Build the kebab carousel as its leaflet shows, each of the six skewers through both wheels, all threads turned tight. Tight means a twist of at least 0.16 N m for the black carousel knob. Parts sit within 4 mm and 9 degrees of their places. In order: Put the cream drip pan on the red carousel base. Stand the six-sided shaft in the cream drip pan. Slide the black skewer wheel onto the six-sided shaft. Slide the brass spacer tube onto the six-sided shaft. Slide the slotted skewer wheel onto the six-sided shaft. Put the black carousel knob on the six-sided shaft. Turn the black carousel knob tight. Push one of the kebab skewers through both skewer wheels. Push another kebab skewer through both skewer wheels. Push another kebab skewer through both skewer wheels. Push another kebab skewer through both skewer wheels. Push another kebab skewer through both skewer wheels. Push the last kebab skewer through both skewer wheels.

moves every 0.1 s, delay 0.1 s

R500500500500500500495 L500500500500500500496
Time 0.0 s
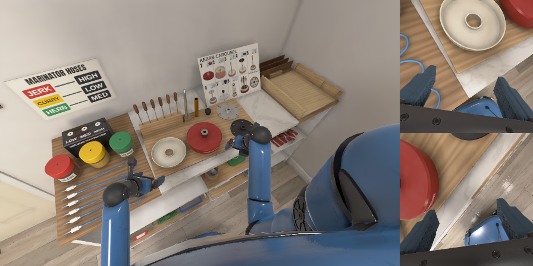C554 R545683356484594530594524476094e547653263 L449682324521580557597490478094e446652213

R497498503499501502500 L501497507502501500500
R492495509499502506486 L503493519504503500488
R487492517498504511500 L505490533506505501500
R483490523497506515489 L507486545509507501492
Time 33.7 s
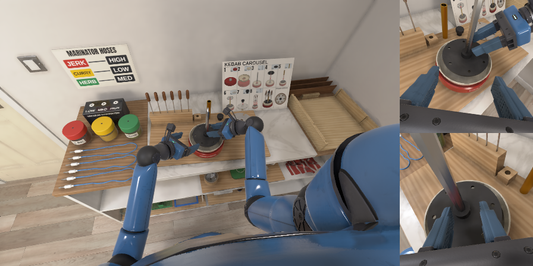C554 R515674380430562536546501589043e549651280 L490659355553556564577500436085e447652243

R510496543500517500500
R504498546500518499500
R500500547500519499504
R497500546500519499500
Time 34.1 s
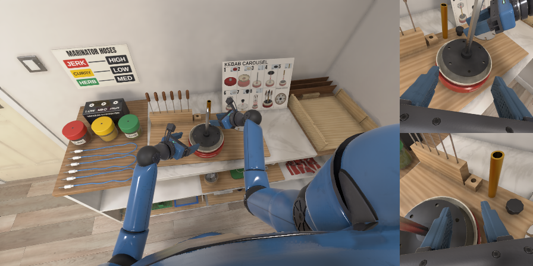C554 R520673397441562551566501575047e549649288 L490659355553556564577500436085e447652243

R496501543500518499500
R496500534501515499500
R497500524501511500500
R499500512500506500500
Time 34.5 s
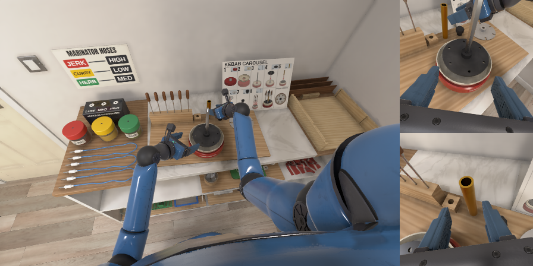C554 R519673415456563565583500556051e546645297 L490659355553556564577500436085e447652243

R499500503
hold
hold
R495506508501500500497
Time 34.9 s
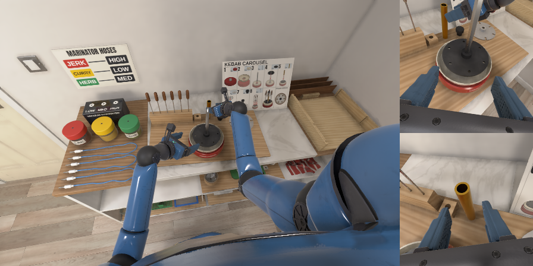C554 R519673418460563567586500551051e546644299 L490659355553556564577500436085e447652243

R490512517501500500493
R487515522
R487515522500500499490
R488513518
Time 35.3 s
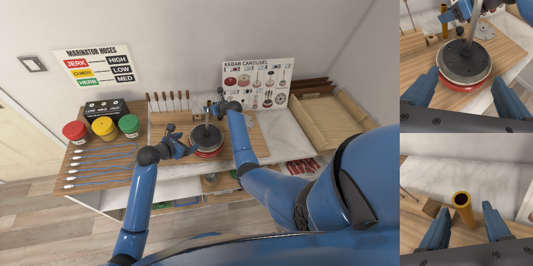C554 R515678425460562567586500551051e544641305 L490659355553556564577500436085e447652243

R491510514
R495505507
hold
hold
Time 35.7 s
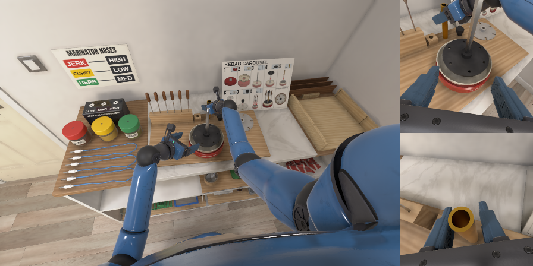C554 R512683431460562567586499552041e542636312 L490659355553556564577500436085e447652243

R500500500500500500477
R500500500
hold
hold
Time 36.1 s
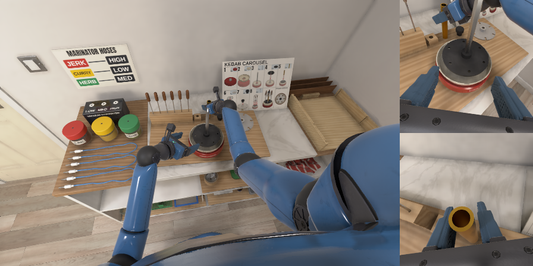C554 R511682431460562567586499552029e542636312 L490659355553556564577500436085e447652243

hold
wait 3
R501490500
R501478500
R500468501
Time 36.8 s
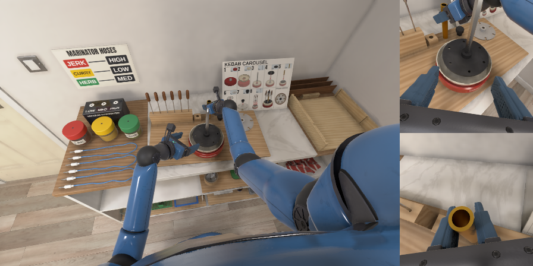C554 R512681431460562567586500552028e542636312 L490659355553556564577500436085e447652243

R500463500
R500457498
R499453495
R499452489500499501500
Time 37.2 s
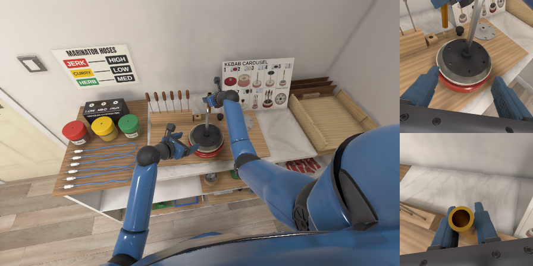C554 R512668431460562567586499551028e542636311 L490659355553556564577500436085e447652243

R498453482500498501500
R498455477500497500500
R498457473500496500500
R499459470500496500500
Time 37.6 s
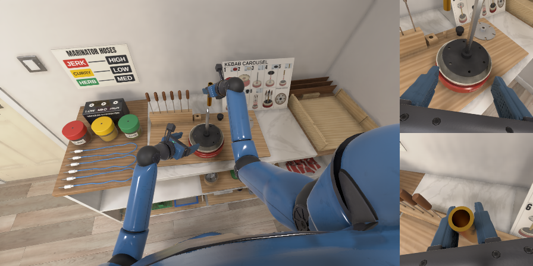C554 R511646423459562566585499553028e542637310 L490659355553556564577500436085e447651243

R499461468500497500500
R499463466500497500500
R498465464499497500500
R496466463499497501500
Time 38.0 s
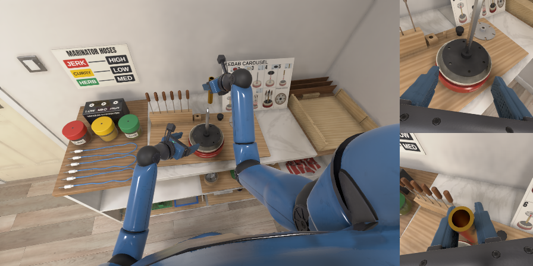C554 R511629410456562565582499557028e543639307 L490659355553556564577500436085e447652243

R494467462500496501500
R492469461500496500500
R492473463500497500500
R494486473500498500500
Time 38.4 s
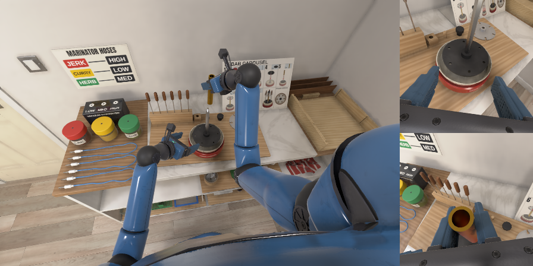C554 R508614393452562562579500561028e542640306 L490659355553556564577500436085e447652243

R496499483499498500500
R498503492
hold
hold
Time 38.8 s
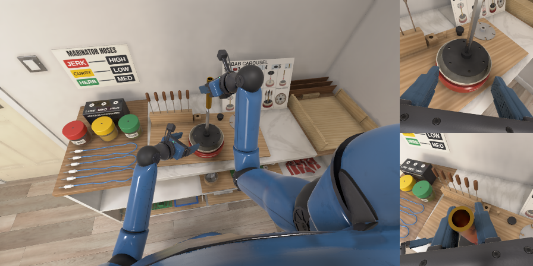C554 R507612385451562561578500562028e541641304 L490659355553556564577500436085e447652243

hold
hold
R499500498501500500500
R498501498
